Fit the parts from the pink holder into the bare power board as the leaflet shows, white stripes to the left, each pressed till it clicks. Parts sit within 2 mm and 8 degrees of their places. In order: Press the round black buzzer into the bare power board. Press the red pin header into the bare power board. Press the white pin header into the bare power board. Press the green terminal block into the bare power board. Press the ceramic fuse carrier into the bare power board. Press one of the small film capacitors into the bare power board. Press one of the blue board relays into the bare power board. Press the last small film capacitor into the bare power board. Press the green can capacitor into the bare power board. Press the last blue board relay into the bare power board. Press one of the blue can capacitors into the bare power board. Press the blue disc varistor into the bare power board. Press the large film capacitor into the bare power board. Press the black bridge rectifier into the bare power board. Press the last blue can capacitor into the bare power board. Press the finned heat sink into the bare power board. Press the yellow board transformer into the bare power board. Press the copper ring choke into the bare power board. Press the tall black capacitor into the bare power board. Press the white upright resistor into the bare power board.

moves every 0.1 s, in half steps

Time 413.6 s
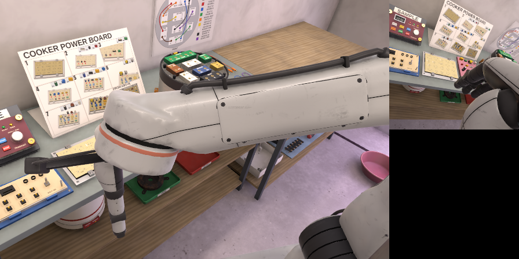C540 R478620344500600500473500596136t521485675i530648677m506649678r482650673l460647646e593533321

R502498501
Ri499500500m500498500
Ri497500500m500473498r500485502l500497502
Ri494500500m501437479r501441491l502469509
Ri493500499m502424446r502417458l509424494
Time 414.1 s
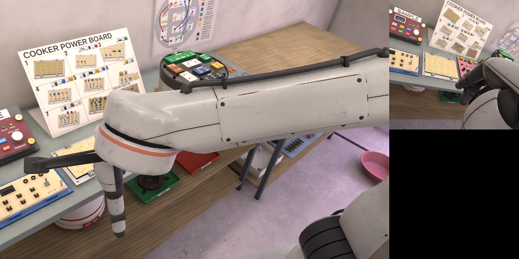C540 R478619344500600500473500596117t521484675i525648677m506597665r483605669l462624654e593533321

Rm503447440r503432425l510415454
Rm502479459r502471436l506448436
Rm501496485r501495468l501487452
Rm500499492r501500493l500502483
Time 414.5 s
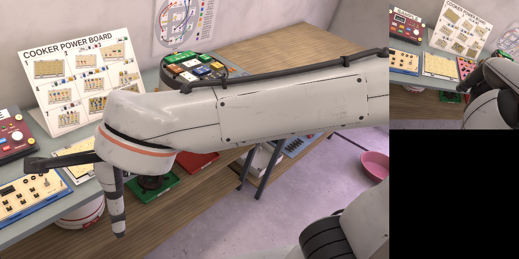C540 R478619344500600500473500596097t521484675i522643678m509562611r485556596l469554590e593533321

Rm500500494r501500497l501501496
Rm500500495r500501498l501500497 B503500504
Rl501500497 B511499515
B522497530
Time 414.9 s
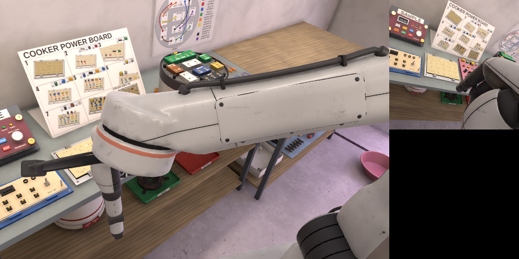C540 R476619343500600500470500595097t521484675i522643678m509562606r486557594l470554587e593533323

R502500505l500501498 B532496544
B541496555
B547496564
B552496571
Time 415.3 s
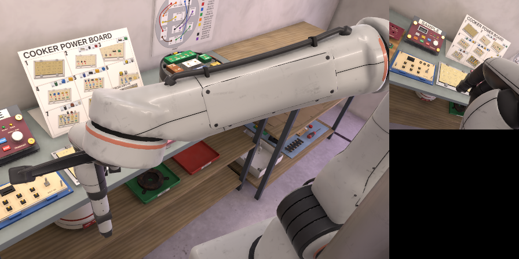C540 R468620342500600500454500589097t521484675i522643678m509562605r486557594l469555585e586533340

B553495572
B551495570
B547496565
B541497557
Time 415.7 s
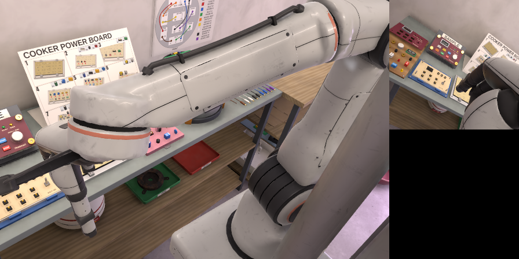C540 R458620339500600500437500577097t521484675i522643678m509562605r486557594l469555585e574533362

B534497547
B524497533
B513498517
hold
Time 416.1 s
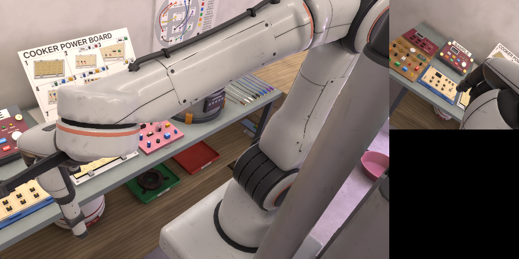C540 R454620337500600500430500572097t521484675i522643678m509562605r486557594l469555585e566533371

hold
hold
hold
hold
R501504503
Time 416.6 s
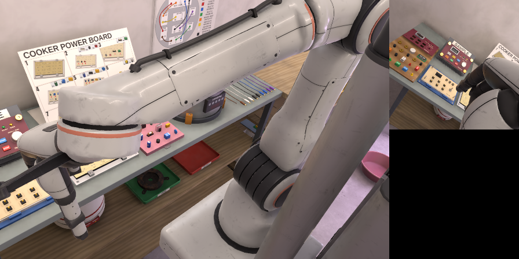C540 R454620337500600500430500572097t521484675i522643678m509562605r486557594l469555585e566533371

R501516503e500518500
R502530501e500534500
R502534501e500540500
R501524503e500528500
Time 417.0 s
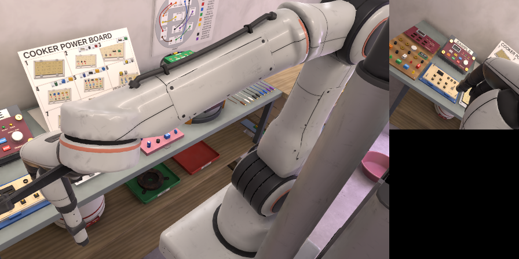C540 R454625336500600500430500572097t521484675i522643678m509562605r486557594l469555585e566539371

Re500512500
hold
hold
hold
hold
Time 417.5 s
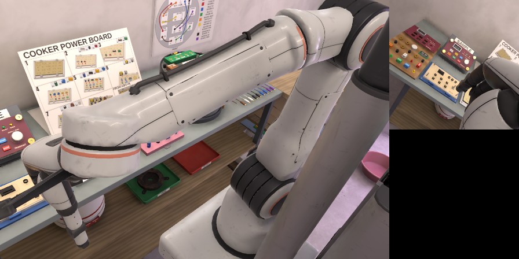C540 R454627337500600500431500572097t521484675i522643678m509562605r486557594l469555585e566541371

R503500510t500503501i500499500
R506500519t500508501i500493500
R508498535t500511501i500492499
R510498553t500512500i500492499
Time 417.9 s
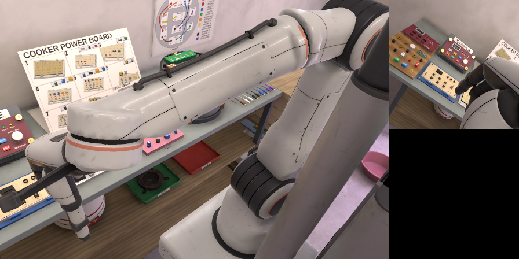C540 R455627341500600500430500572084t522493677i522635679m509562605r486557594l469555585e569541372

R515500570500502500500t500512500i500491499
R517498581t500513500i500488500
R517498585502502501500t500513500i500487500
R519498591t499512500i499487498
